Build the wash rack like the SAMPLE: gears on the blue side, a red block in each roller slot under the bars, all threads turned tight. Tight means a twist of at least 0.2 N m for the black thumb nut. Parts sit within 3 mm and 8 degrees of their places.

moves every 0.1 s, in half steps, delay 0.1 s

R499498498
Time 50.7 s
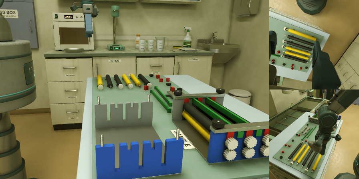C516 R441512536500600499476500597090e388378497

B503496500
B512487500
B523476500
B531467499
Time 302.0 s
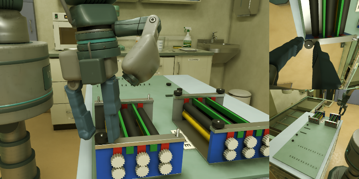C516 R488547334511599500599489502030e436417388

R495496516500388500500
R492498515500388500500
R488498515500388500500
R485496512500388500500
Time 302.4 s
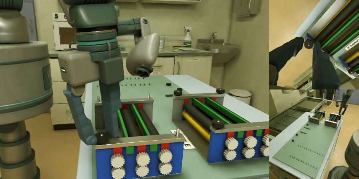C516 R487547337508599507573489567030e436418387

R483496508500388500500
R483498506498388501500
R484498502498388501500
R484496501498388500500
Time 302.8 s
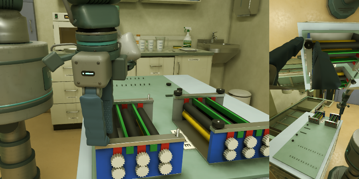C516 R484547338500599510499490599030e437419387

R482496495500390500500
R483498493499390502500
R487502491499388502500
R490504490499388502500
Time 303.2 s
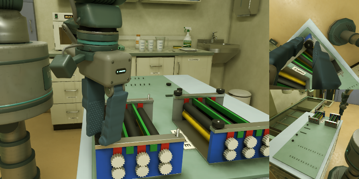C516 R481547337492599506420490559030e439420388

R494504487500388500500
R495504487500392500500
R499502490498406501500
R502498494498424500470
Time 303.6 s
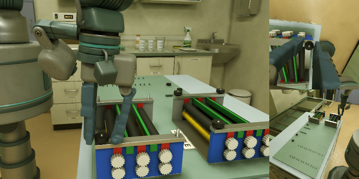C516 R480549334490599500401490493030e439421388

R500496496498456500500
hold
hold
hold
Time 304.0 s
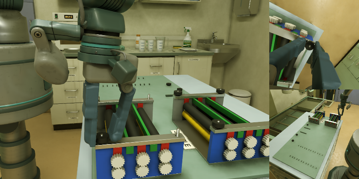C516 R480549333490599496406489466025e440420389

hold
R497496503501530498500
R496496507501562498500
R498496512500588498500
R499496512500604498500
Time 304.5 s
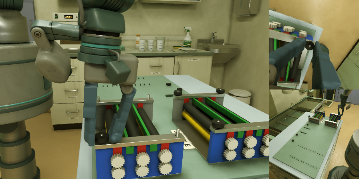C516 R480549334490599499401490487025e440420388

R501496514502610498500
R504496511502612499500
R506496511502612499500
R508496509500610500500
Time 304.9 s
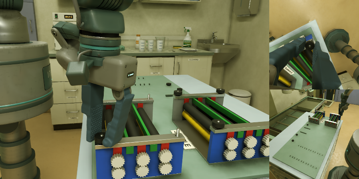C516 R481549337492599507421490561025e439421387

R508496506500610500500
R509496504501610498500
R510496502500610498500
R510496500502608498500
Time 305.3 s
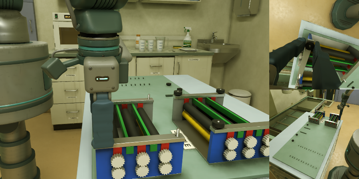C516 R484549338499599510490490599025e438421386

R508496499502596500500
R506496498502576499510
R502496499500544500505
hold
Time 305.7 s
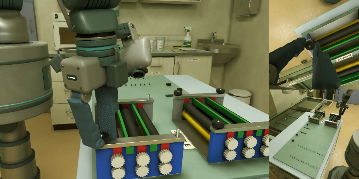C516 R486549337506599509556490582025e437420386

hold
hold
hold
hold
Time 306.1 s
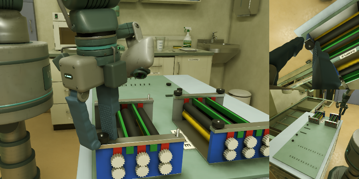C516 R486549337506599508562490578030e437420386

R497498503
hold
hold
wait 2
R496494504500482500500
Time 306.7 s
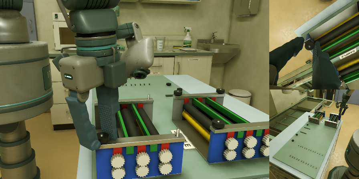C516 R486549337506599508562490578030e437420386

R494492505500460500500
R494494505499442498500
R491500504500434500500
R490502503500440500500
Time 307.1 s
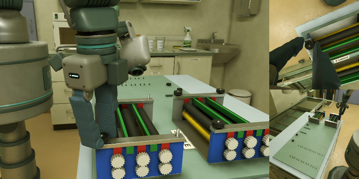C516 R485548338504599509540490591030e437420387

R492500501500452500500
R494498501500472500500
R496498501500490500470
R496496500
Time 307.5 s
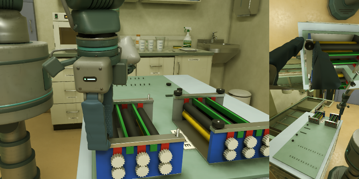C516 R484549338501599511505489599030e438421386

hold
hold
hold
hold
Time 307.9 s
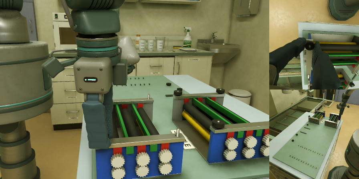C516 R484549338501599511505489599024e438421386

R496496498
R497498494498502500500
R497498492498510500500
R497498492500520500500
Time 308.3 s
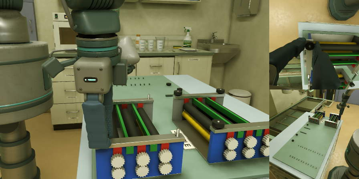C516 R484549338501599511505489599024e438421386

R499498494500530498500
R501498494500536498500
R501498494500536500500
R500498492500530500500
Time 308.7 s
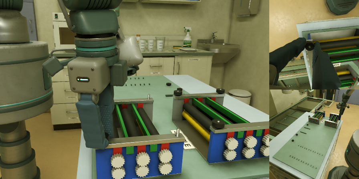C516 R484549338503599511526489596024e437421386

hold
R497498493497508499500
hold
hold
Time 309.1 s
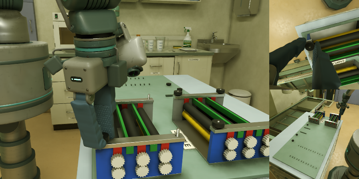C516 R485549338504599510535489593024e437421386

hold
hold
R499496498498502501510
R501496502498502501507
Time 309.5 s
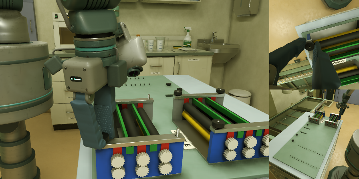C516 R485549338504599510536489593024e437421386

hold
R500496500499500498500
hold
R498496501
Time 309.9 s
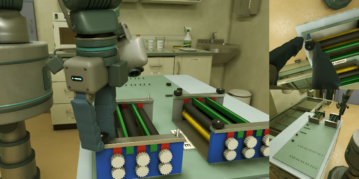C516 R485549338504599510536489593031e437420386

hold
hold
R495496503500476500500
R493496503500454500500
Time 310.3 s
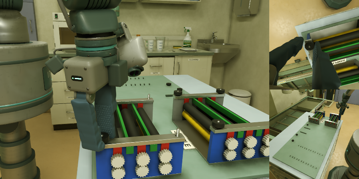C516 R485549338504599510536489593031e437420386

R494498502498464501500
R496498501
hold
R496498501500500500469
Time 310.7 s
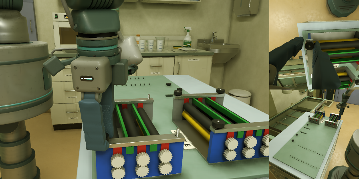C516 R484549338502599510514490598031e438421386

hold
hold
hold
hold
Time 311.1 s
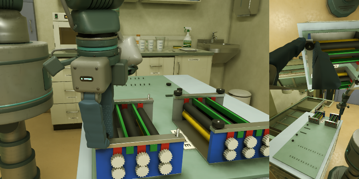C516 R484549338501599510514490598025e437421386

hold
R498496498
R497498495500502500500
R496498493500506500500
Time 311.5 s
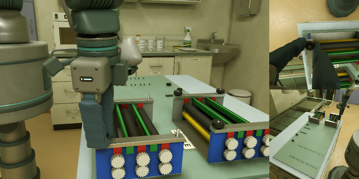C516 R484549338501599510514490598024e437421386

R496498493500512498500
R499498494500520498500
R499498494500522500500
R500498494500522500500
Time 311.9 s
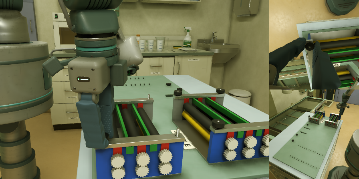C516 R484549338503599511521489597024e437421386

R500498494497518499500
R497498492497512499500
hold
hold
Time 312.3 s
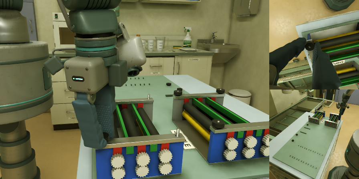C516 R485549338503599510532489594024e437421386

hold
hold
R499496498500502500510
R501496502500502500507
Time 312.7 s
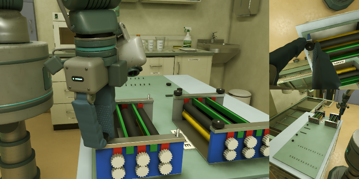C516 R485549338503599510532489594024e437421386

hold
hold
hold
R498496501
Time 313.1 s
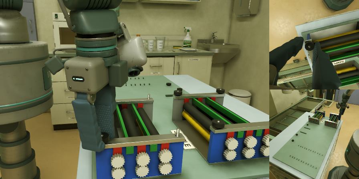C516 R485549338503599510533489594031e437421386

hold
hold
hold
hold
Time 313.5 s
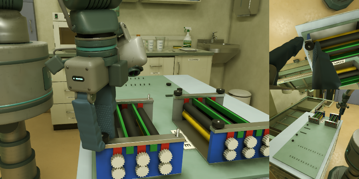C516 R485549338503599510533489594031e437420386

R499494503
R500490504
R498482505
R498470505
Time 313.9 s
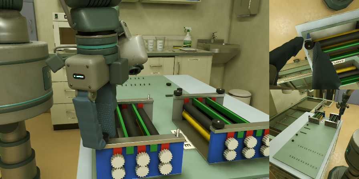C516 R485547338503599510533489594031e437419387

R502446514500496500500
R507430532500490500503
R517442569500480500500
R530468600500470500500
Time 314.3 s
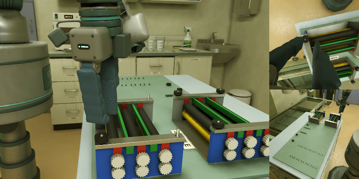C516 R487537343503599510528490595034e436413391

R537492616500466500500
R535506619500466500500
R533512618500466500500
R533512619502466500500
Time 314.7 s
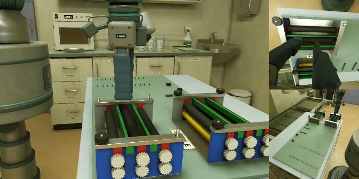C516 R494536367500600510504490599034e440406403

R535512618502466500500
R536514618502466500500
R534514618500466500500
R535512620500466498500
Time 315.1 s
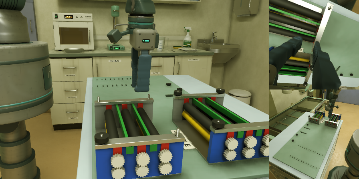C516 R502539392497599510479490597034e447404416

R536512619502466498500
R535512617502466501500
R535514617502466501500
R536512618501468498500
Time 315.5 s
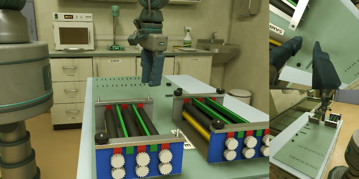C516 R511543417495599509455490588034e454405429

R536512619501468498500
R536512619501466498500
R535514618503466499500
R536512616503466500500
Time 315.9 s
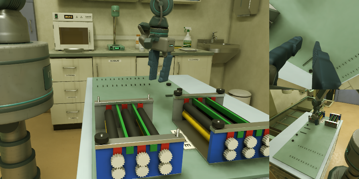C516 R519546442493600507434490574034e460408443

R534512618501466498500
R536512618501466499500
R534512618500466500500
R535512618502468499500
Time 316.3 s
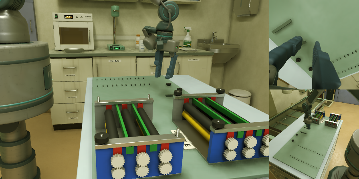C516 R527549467491599505417490555034e466415458

R537512618502468499500
R536512616502466499500
R535516615502466499500
R533520612502468499500
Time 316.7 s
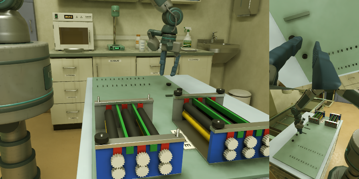C516 R535553493490599503406489533034e470425473

R528528596502472499500
R521536575501478497500
R513536542501488498500
R505528515502494498500
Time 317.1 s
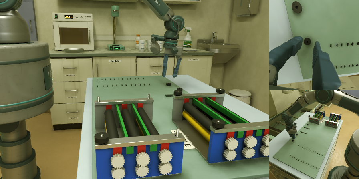C516 R541560512490599501402490514034e472440485

R500514500
hold
hold
hold
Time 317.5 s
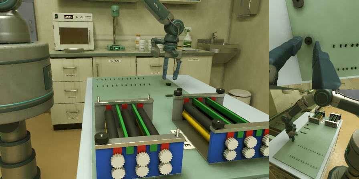C516 R541563513490600501401490513034e473444487

hold
hold
hold
R499496496
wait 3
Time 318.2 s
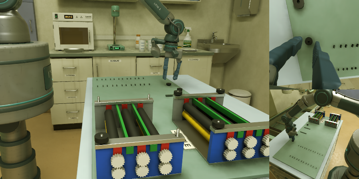C516 R542563512490600501401490513034e473444486

R496504501500504500500
R496514503500508500500
R498526502500512500500
R498532502500512500500
R498528500500508500500
